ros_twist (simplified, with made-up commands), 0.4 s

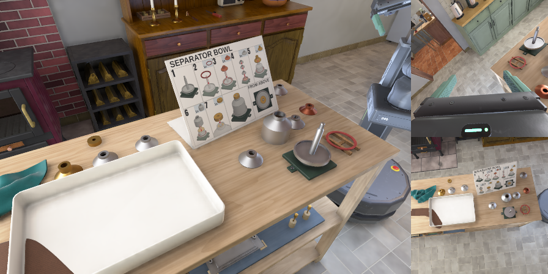R 366 -220 336, 69 46 -55, 33 -88 -33, 110. Base. Camera 1406 -446 574, -69 -32 -64, -42 91 0

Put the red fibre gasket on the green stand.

twist: {linear: {x: 0.012, y: -0.004, z: -0.013}, angular: {x: -0.03, y: 0.00, z: -0.02}}
gripper: {position: 0.110}
cmd_vel: {linear: {x: 0.000, y: 0.000}, angular: {z: 0.000}}
